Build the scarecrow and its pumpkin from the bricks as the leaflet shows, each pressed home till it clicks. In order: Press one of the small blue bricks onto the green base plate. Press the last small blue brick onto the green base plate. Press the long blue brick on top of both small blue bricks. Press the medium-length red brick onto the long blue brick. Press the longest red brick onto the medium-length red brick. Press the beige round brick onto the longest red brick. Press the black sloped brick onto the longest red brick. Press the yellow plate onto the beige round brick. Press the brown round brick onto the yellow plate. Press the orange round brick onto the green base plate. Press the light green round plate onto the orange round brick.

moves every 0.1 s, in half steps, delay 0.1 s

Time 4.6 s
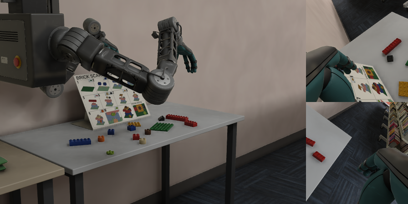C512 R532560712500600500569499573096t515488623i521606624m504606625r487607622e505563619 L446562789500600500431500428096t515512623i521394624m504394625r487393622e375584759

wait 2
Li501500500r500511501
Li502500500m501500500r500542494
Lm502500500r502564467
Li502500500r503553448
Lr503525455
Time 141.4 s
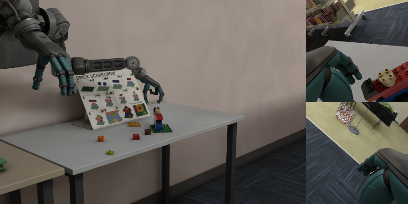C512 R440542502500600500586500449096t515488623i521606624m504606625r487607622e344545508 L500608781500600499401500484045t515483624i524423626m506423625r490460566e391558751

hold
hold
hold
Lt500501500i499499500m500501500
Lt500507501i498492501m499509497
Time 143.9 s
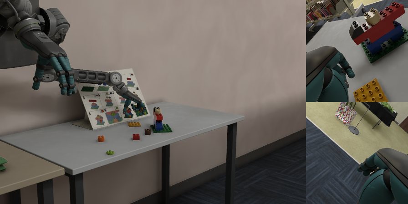C512 R440542502500600500586499449096t515488623i521606624m504606625r487607622e344545508 L475630789499600501401500483033t515486612i515421612m506456574r490460566e375562743

Lm500500501r500501501
hold
Lt500502499
hold
L500508500
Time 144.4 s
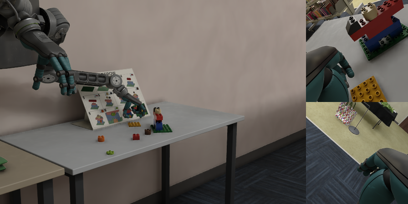C512 R440542502500600500586499449096t515488623i521606624m504606625r487607622e344545508 L475633789499600501401500483033t515486610i515420611m506456574r490460566e376563742

L500524500
L500534500
L500534500500502500500
L500528500
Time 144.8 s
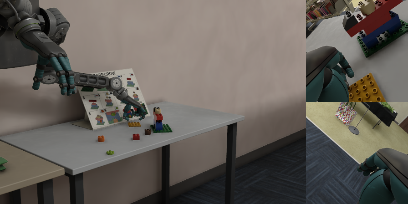C512 R440542502500600500586500449096t515488623i521606624m504606625r487607622e344545508 L475637789499600501401499483034t515487610i515420611m506456574r490460566e378564742

L500518500
L500510500
hold
hold
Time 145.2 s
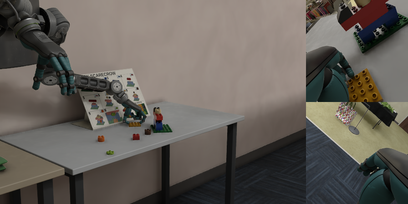C512 R440542502500600500586500449096t515488623i521606624m504606625r487607622e344545508 L475641789499600501401499484034t515487609i515420611m506456574r490460566e379565741

hold
Lt501495497i501505497
hold
Lt501497498i500499500
Lt499498500i500503501r500500499
Lt499497501i500504501m500500497r500500497
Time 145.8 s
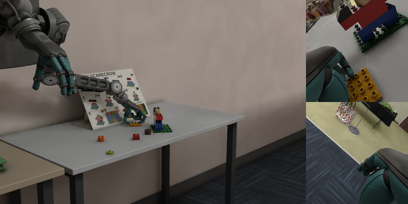C512 R440542502500600500586500449096t515488623i521606624m504606625r487607622e344545508 L475641789499600501401499484030t516484607i516421608m506456574r490460566e379566741

Lt500495500i501506500
Lt500494499m500500497r500500497
Li501505499m500500497r500500497
Lm500500497
